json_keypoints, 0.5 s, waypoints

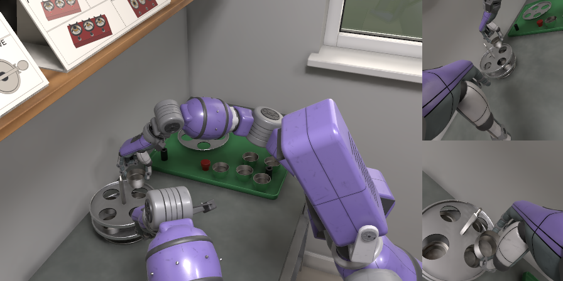R 615 -373 150, 0 0 -100, 98 -20 0, 31, tips 15 15 124, 15 78 125, 6 45 63, -11 43 56. L 515 -43 227, 0 -1 -100, -50 86 -1, 66, tips 15 8 124, 15 -102 125, 6 -44 74, -10 -40 66. Base. Camera 401 628 952, 0 -82 -57, -100 0 0
{"right": {"points": [615.3, -373.2, 269.5, 590.3, -368.0, 149.5, 640.6, -378.3, 149.5], "thumb": [15.1, 14.8, 124.4], "index": [14.8, 77.5, 125.1], "middle": [6.2, 44.8, 63.3], "ring": [-10.7, 43.1, 55.6]}, "left": {"points": [514.4, -42.0, 346.7, 493.1, -5.3, 226.5, 536.6, -79.8, 227.0], "thumb": [15.2, 8.4, 124.0], "index": [14.9, -102.1, 124.9], "middle": [6.0, -43.6, 74.2], "ring": [-10.1, -40.3, 66.3]}, "base": [0.0, 0.0, 0.000]}

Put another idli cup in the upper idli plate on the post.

{"right": {"points": [610.0, -367.2, 255.1, 593.4, -363.5, 135.0, 628.4, -370.7, 135.3], "thumb": [15.9, 26.9, 122.8], "index": [16.4, 66.0, 123.8], "middle": [6.2, 44.8, 63.2], "ring": [-10.3, 42.7, 55.9]}, "left": {"points": [514.6, -42.4, 346.6, 493.4, -5.6, 226.4, 536.7, -80.0, 226.9], "index": [15.6, -102.3, 124.7], "middle": [6.0, -43.6, 74.3], "ring": [-10.2, -40.2, 66.4]}, "base": [-0.1, 0.1, 0.000]}
